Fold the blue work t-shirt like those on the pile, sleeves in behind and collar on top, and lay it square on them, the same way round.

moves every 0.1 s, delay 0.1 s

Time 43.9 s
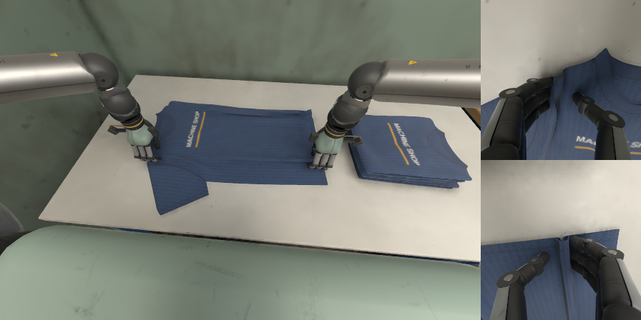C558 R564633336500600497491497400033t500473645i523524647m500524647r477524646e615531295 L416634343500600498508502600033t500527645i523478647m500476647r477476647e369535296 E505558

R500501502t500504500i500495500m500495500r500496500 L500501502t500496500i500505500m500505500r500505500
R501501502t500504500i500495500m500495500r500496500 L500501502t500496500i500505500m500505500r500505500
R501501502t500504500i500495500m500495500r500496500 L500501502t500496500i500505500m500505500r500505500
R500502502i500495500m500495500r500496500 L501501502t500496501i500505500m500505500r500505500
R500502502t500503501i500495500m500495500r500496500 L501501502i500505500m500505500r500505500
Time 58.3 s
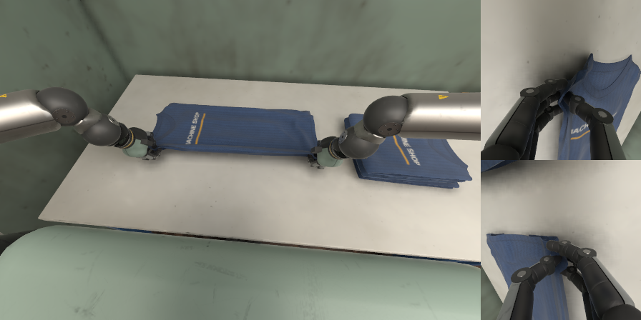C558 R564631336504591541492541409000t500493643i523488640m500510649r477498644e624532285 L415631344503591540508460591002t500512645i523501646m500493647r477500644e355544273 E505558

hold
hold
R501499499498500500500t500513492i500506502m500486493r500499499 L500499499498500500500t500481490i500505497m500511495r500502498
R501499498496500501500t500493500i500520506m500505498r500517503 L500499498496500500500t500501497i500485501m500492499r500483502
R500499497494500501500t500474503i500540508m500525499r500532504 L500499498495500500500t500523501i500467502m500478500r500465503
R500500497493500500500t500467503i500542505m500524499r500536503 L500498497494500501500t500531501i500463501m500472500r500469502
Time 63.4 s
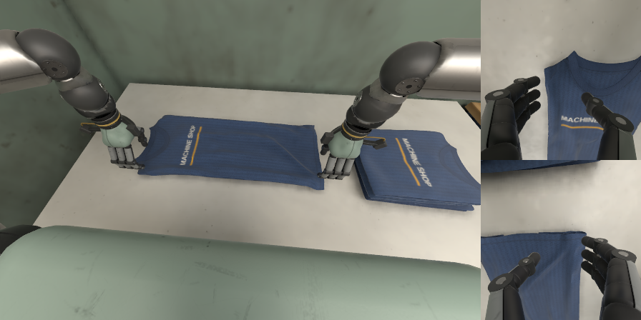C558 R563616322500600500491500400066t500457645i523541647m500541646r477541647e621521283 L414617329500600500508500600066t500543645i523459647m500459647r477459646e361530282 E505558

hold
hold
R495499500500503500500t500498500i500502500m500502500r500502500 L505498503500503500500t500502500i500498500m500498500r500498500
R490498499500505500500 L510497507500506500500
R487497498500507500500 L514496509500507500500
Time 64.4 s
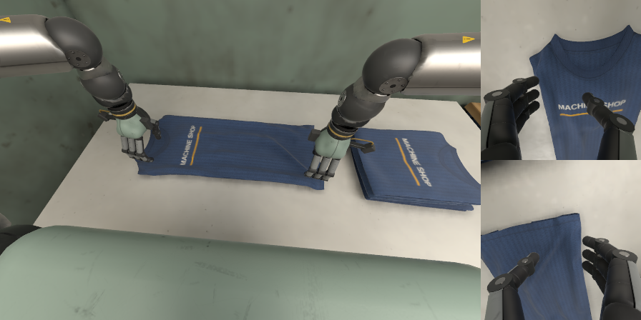C558 R552614321500600500471500404069t500456645i523542647m500543646r477543647e614519291 L425614337499600500529501596069t500544645i523457647m500457647r477457646e371522293 E505558

R480497498500511500500 L521496513500511499500
R479497498500511500500 L521496513500512499500
R478497498500512500500 L522496514500513500500
R477498499500512501500e482495513 L523497514500513500500
R478499499500512501500e479490511 L524497514501513500500
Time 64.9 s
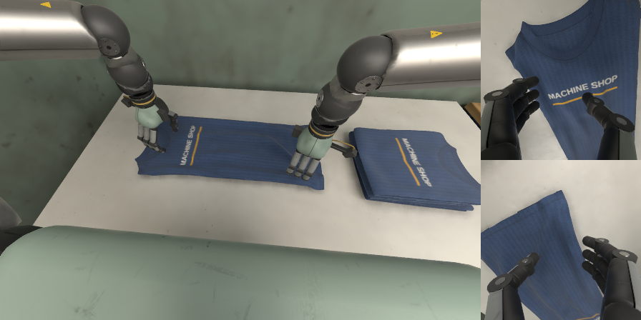C558 R540613321500600500451500413069t500456645i523542647m500543646r477543647e605517298 L436612345500600499551501586069t500544645i523457647m500457647r477457646e381518303 E505558

R477498499500513500500e476487511 L524497514501513500500
R477498498500514500500e477491511 L524498514500513499500
R476499498500514501500 L525499514500514499500
R476500499500514501500 L526500514500515500500
R476500500500515500500 L526500514500515500500e530495516
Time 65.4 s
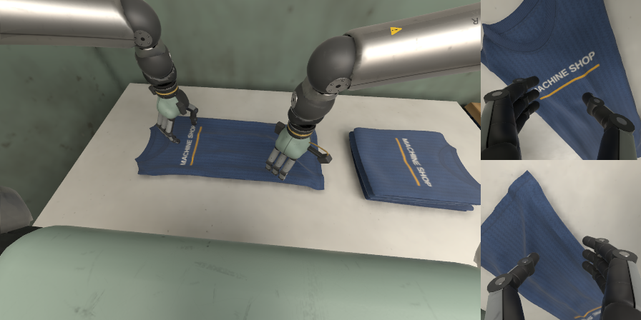C558 R529613321500600500432500427069t500456645i523542647m500543646r477543647e596513302 L448612353500600500569500572069t500544645i523457647m500457647r477457646e391516310 E505558

R476501499500515500500 L527500515501515500500
R475501498500515501500 L526500515501515500500
R476501498500515501500 L526501514500515500500
R476501499500515500500 L526502513500515500500e527506514
R477503499500515500500 L526503513500515500500
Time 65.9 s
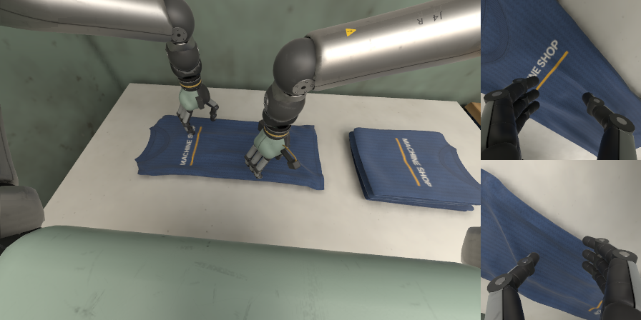C558 R514614321500600500413500452069t500456645i523542647m500543646r477543647e581515310 L463613362500600499588501547070t500544645i523457647m500457647r477457646e409515319 E505558

R477503500500515500500 L525503513501515500500
R478503500500514501500 L524502512501514500500
R479503499500514501500e481504506 L524502511500514499500
R480503499500514500500 L524503511500514499500
R481503500500513500500 L522504510501513500500
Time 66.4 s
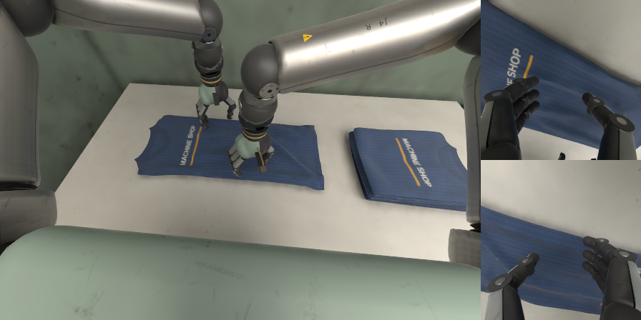C558 R503616321500600500403500475069t500456645i523542647m500543646r477543647e572517313 L475615369500600499597500524070t500544645i523457647m500457647r477457646e421516323 E505558

R482504500501512501500 L520504509501512500500
R484505500501511501500 L519504508500511500500
R485505500500511500500 L519506507500510500500
R486506500500509500500 L518508506500508500500
R487509501500508500500 L515510505501507500500
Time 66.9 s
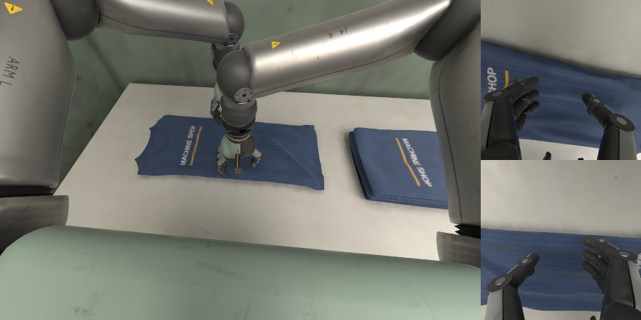C558 R494619322500600500400500496069t500456645i523542647m500543646r477543647e562520316 L486618374500600499600500503070t500544645i523457647m500457647r477457646e434518325 E505558

R489511501500507500500 L514512504501507500500
R491511501500506500500 L513513503500506500500
R492509500500505501500 L511510503500505500500
R495505499501503501500 L507505501
R498501499501501500500
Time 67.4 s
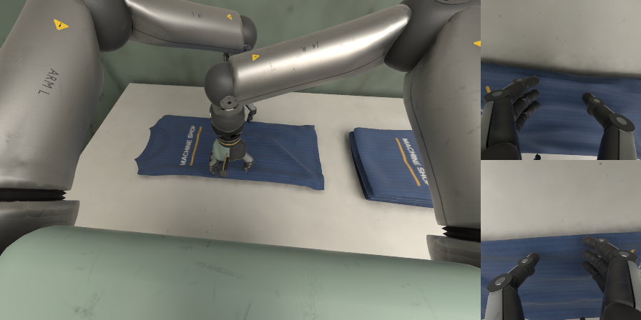C558 R488624322500600500400500508069t500456645i523542647m500543646r477543647e556525318 L493624376500600499600500491070t500544645i523457647m500457647r477457646e443523326 E505558

L500499499
hold
hold
R501501500 L499501499
R501503500 L498503498
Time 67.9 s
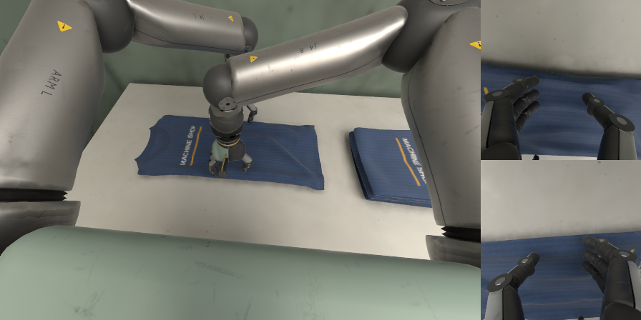C558 R488625323500600500400500508069t500456645i523542647m500543646r477543647e556525318 L493625377500600500600500492070t500544645i523457647m500457647r477457646e443523327 E505558

R500505500 L498504498
R500505500 L498505498
R500506500 L498506498
R501506500 L498507498
R501507500 L499507499
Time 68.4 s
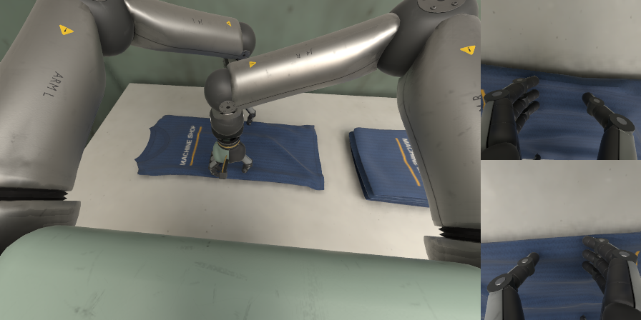C558 R488628323500600500400500508069t500456645i523542647m500543646r477543647e555527318 L492628376500600500600500492070t500544645i523457647m500457647r477457646e443525327 E505558

R500507500 L500507499
R500507499e499503501 L500506499
R500505499e498500500 L500505499
R500504499e498501500 L500504498
R500504498e500504501 L500504498
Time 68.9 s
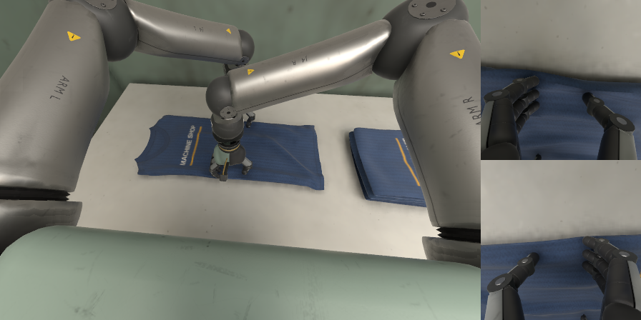C558 R488631323500600500400500508069t500456645i523542647m500543646r477543647e554529319 L492632376500600500600500492070t500544645i523457647m500457647r477457646e443527328 E505558

hold
hold
Ri500501500
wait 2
R501501500 L500501499
R501502500 Li500499500
L500501499
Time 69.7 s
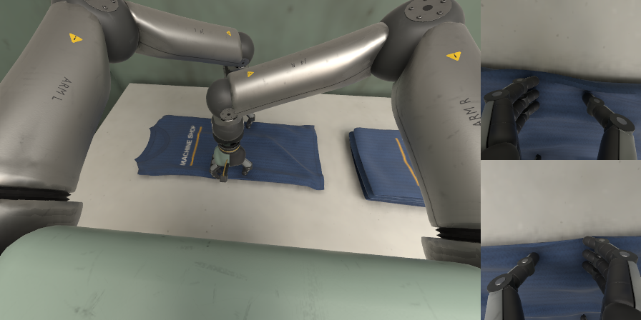C558 R488633323500600500400500508069t500456645i523543647m500543646r477543647e555530319 L492633376500600500600500492070t500544645i523457647m500457647r477457646e443528328 E505558

R500501499t500499499
Ri500501499
L500500499
hold
L500501499t500501500
R500502499 L500502499
Rt500500501i500500501
R501502499m500501501
Ri500499501r500501500
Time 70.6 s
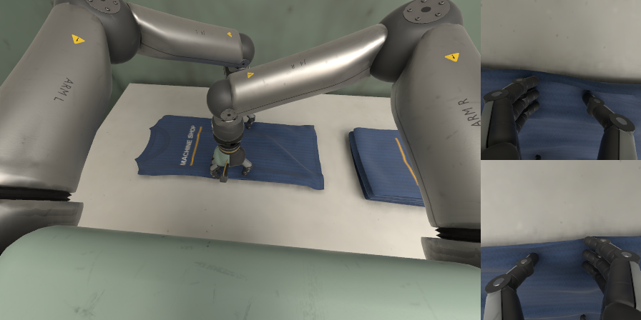C558 R488633323500600501400500508070t500455645i523543647m500543647r477543646e555530319 L492633376500600500600500492070t500544645i523457647m500457647r477457646e443528328 E505558

hold
Rt500501500r500499500 Lm500501500
Rt500504500i500496500m500496500r500496500 Lt500496500i500504500m500504500r500504500
Rt500505500i500495500m500495500r500495500 Lt500495500i500505500m500505500r500505500
Rr500495500 Li500505500m500505500r500505500
Rt500505500i500495500m500495500r500495500 Lt500495500i500505500m500505500r500505500
Rt500505500i500495500m500495500r500495500 Lt500495500i500505500m500505500r500505500
Rt500505500i500495500m500495500r500495500 Lt500495500i500505500m500505500r500505500
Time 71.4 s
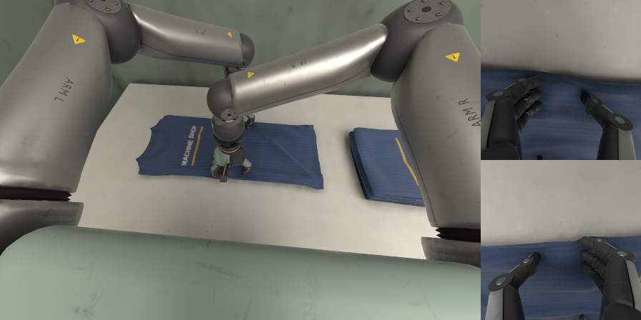C558 R488633324500600501400500508062t500459645i523538647m500539647r477539646e555530319 L492633376499600500600501492061t500540645i523461646m500462646r477462646e443528328 E505558

Rt500505500i500495500m500495500r500495500 Lt500495500i500505500m500505500r500505500
Rt500505500i500495500m500495500r500495500 Lt500495500i500505500m500505500r500505500
Rt500505500i500495500m500495500r500495500 Lt500495500i500505500m500505500r500505500
Rt500505500i500495500m500495500r500495500 Lt500495500i500505500m500505500r500505500
Rt500505500i500494500m500495500r500495500 Lt500495500m500505500r500505500
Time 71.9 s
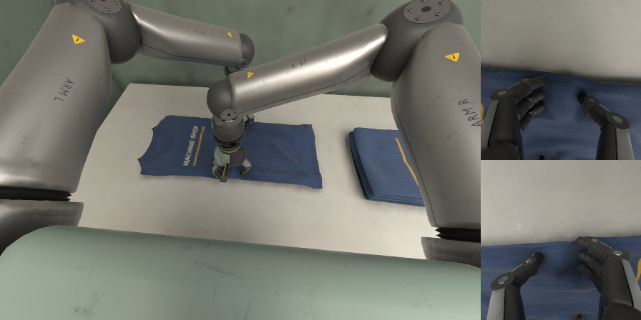C558 R488633324500600501400500508052t500463645i523531647m500533646r477533646e555530319 L492633376500600500600500492050t500535645i523467646m500467647r477467646e443528328 E505558

Rt500505500i500494500m500495500r500495500 Lt500495500i500504500m500505500r500505500
Rt500505500i500494500m500495500r500495500 Lt500494499i500504500m500505500r500505500
Rt500505500i500494500m500495500r500495500 Li500504500m500505500r500505500
Rt500505500i500494499m500496500r500495500 Lt500494500i500504500m500505500r500505500
Rt500505500i500494499m500496500r500495500 Li500504500m500505500r500505500
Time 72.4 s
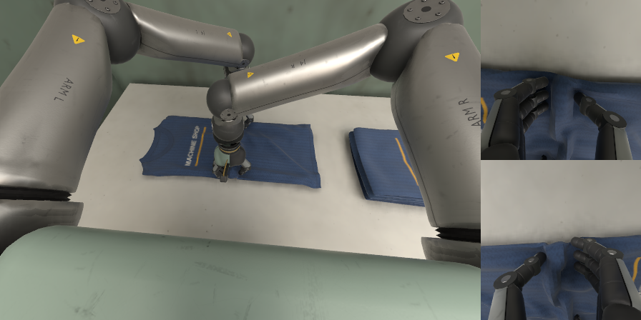C558 R488633324500600501400500508041t500468645i523523647m500527646r477527646e554530319 L492633376500600500600500492037t500529645i523473646m500474647r477474646e443528328 E505558

Rt500505500i500494500m500496500r500496500 Lt500496500i500504500m500505500r500505500
Rt500505500m500496500r500496500 Lt500495500i500504500m500505500r500505500
Rt500505500i500495500m500496500r500496500 Lt500495500i500504501m500505500r500505500
Rt500505500i500494500m500496501r500496501 Lt500495500i500504501m500505500r500505500
Rt500505500i500494500m500496501r500496501 Lt500495500i500504500m500505500r500505500
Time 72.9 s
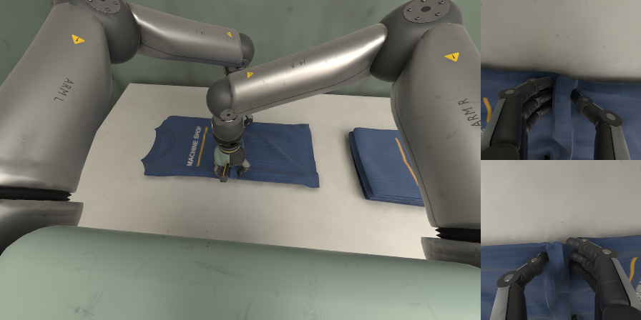C558 R489633324500600501400500508031t500473645i523516647m500522646r477522646e554530319 L492633376500600500600500492026t500524645i523478647m500480647r477481646e443528328 E505558

Rt500505500i500494500m500496500r500495500 Lt500495500i500505500m500505500r500505500
Rt500505500i500494500m500495500r500494500 Lt500495500i500505500m500505500r500505500
Rt500505500i500494500m500495500r500494500 Lt500495500m500505500r500505500
Rt500505500i500494499m500495500r500495500 Lt500494500i500505500m500505500r500505500
Rt500505500i500493499m500495500r500494500 Lt500494500i500505500m500506500r500505500
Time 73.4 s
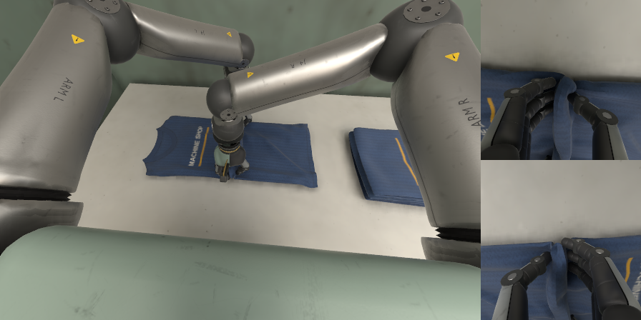C558 R488633324500600501400500508019t500478645i523508647m500515646r477515647e554530319 L492633376500600500600500492015t500518645i523484646m500486647r477487647e443528328 E505558

Rt500505500i500494499m500495500r500494500 Lt500494500m500506500r500505500
Rt500505500i500495500m500495500r500494500 Lt500493499i500505500m500506499r500505500
Rt500506500i500495500m500495500r500494500 Lt500498499i500505500m500507499r500506500
Rt500501500m500495500r500494500 Li500505500m500507499r500506500
Rm500494500r500494500 Li500506500r500506499
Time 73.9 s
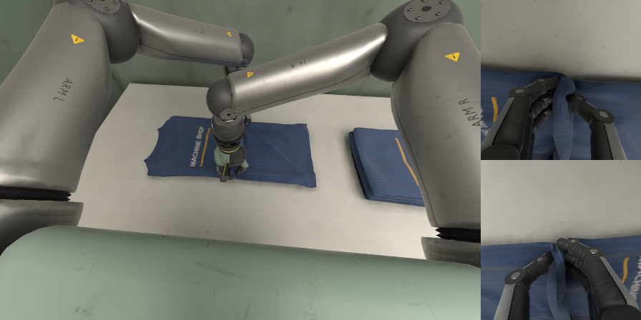C558 R488632324500600501400500508012t500481646i523502647m500511647r477509647e554530319 L492633377500600500600500492008t500517646i523489647m500491647r477492647e443528328 E505558

Rm500494499r500493499 Li500506500m500507499r500507499
Rm500493499r500493499 Li500506499m500507499r500506499
Rm500493499 Lt500497499i500507499m500505499
Lt500497499m500502499
Rt500509497i500496498m500496498r500495498 Li500506500
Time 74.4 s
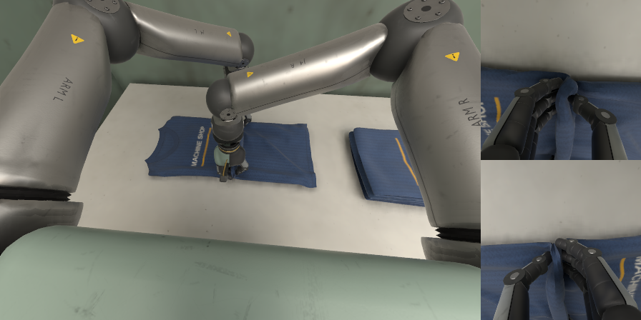C558 R488632324500600501400500508009t500479646i523500647m500506647r477503648e555530319 L492633377500600500600500492008t500519646i523495647m500494648r477497647e443528328 E505558

Rt500519492i500491495m500491495r500491495 Lt500490496i500504498m500507497r500505498
Rt500527487i500487493m500487493r500486492 Lt500481492i500508495m500512495r500510495
Rt500527487 Lt500472487i500512493m500516493r500514493
Rt500525488r500488494 Lt500473486m500516492
Rm500486494
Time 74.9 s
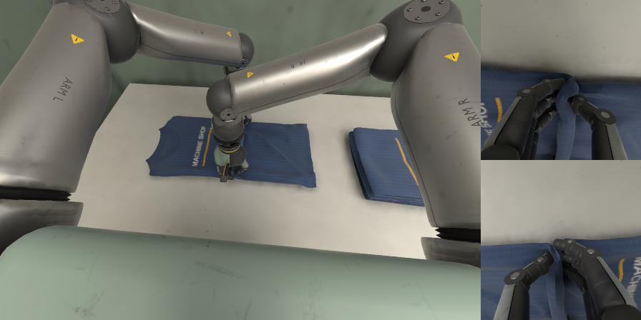C558 R488633324500600500400500508006t500482644i523497645m500507647r477500646e554530319 L492633377500600500600500492005t500517645i523498645m500494647r477500646e443528328 E505558

hold
hold
hold
R500503499
hold
L500503499
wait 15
R500504499
hold
hold
R500499499 L500499499
R500494499 L500494499
R500490499 L500490499r500512494
R500486498 L500486498t500474487
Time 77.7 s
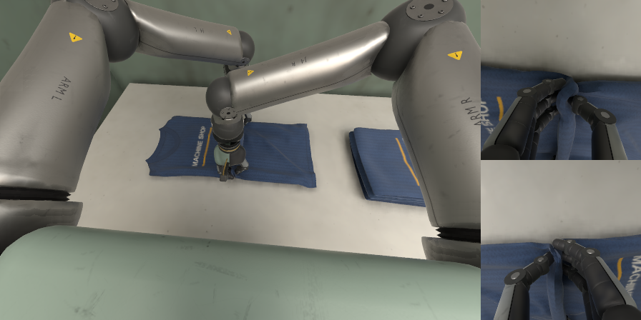C558 R488631323500600500400500508007t500483644i523496645m500507647r477500645e555529319 L492631376500600500600500492005t500517645i523499645m500494647r477501646e443527328 E505558

R500484498 L500483498
R500483498 L500482499
R501482499 L500481499
R501481499e502487496 L501480499
R500480499e500480494 L501480499
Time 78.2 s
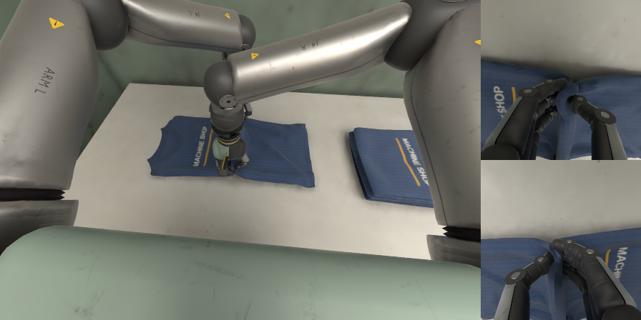C558 R489621323500600500400500508007t500483644i523496645m500507647r477500645e556523317 L492621376500600500600500492005t500516645i523500644m500494647r477502646e442521326 E505558

R500479499e499476492 L500479499
R500478499e499479492 L500478499
R500478499 L501478499
R500478499 L501478499
R500478499 L500478499
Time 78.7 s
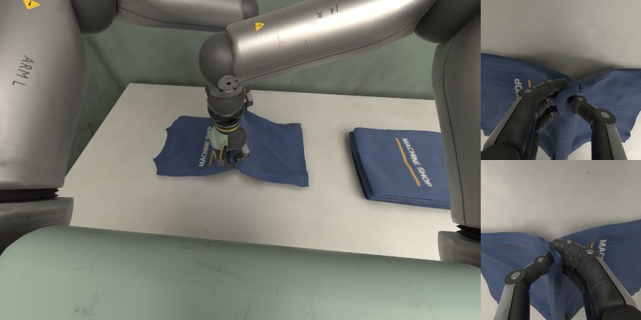C558 R488610323500600500400500508007t500483644i523496645m500507647r477500645e557512313 L492610376500600500600500492005t500516645i523501644m500494647r477502646e442515324 E505558

R500477499 L500477499
R500477499e500482491 L500477498
R500478498e499477488 L501477498
R500478498e499480489 L501477499
R501479499e500487492 L500479499
